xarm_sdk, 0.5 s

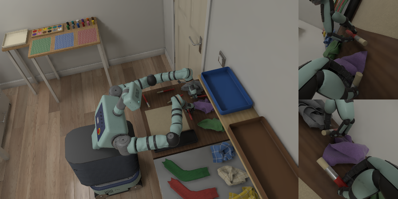R 691 -24 790, 0 0 -100, 100 1 0, 9, tips 13 27 105, 17 49 105, 3 48 106. L 775 92 799, 28 0 -96, -1 100 0, 8, tips 13 -27 104, 18 -49 105, 4 -47 105. Base. Camera 284 -1055 2262, 8 64 -76, 97 -22 -9
right.set_servo_cartesian([690.8, -24.1, 790.4, 179.9, -0.2, 90.3])
right.set_gripper_position(92)
right.move_thumb(12.5, 27.1, 104.8)
right.move_index(17.2, 48.6, 105.4)
right.move_middle(3.0, 48.4, 105.6)
left.set_servo_cartesian([774.9, 92.4, 798.7, -179.9, 16.3, -179.5])
left.set_gripper_position(87)
left.move_thumb(12.7, -26.9, 104.5)
left.move_index(18.0, -48.8, 105.3)
left.move_middle(4.0, -46.6, 104.9)
base.move(0.0, 0.0, 0.0)

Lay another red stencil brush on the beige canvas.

right.set_servo_cartesian([660.6, -24.1, 801.2, 179.9, -0.2, 90.3])
right.set_gripper_position(0)
right.move_thumb(13.6, 41.9, 100.1)
right.move_index(16.8, 39.8, 102.3)
right.move_middle(3.4, 42.9, 103.4)
left.set_servo_cartesian([749.8, 105.6, 819.2, -180.0, 15.8, -174.3])
left.set_gripper_position(0)
left.move_thumb(14.8, -37.9, 100.5)
left.move_index(17.0, -41.8, 102.3)
left.move_middle(4.1, -43.6, 103.5)
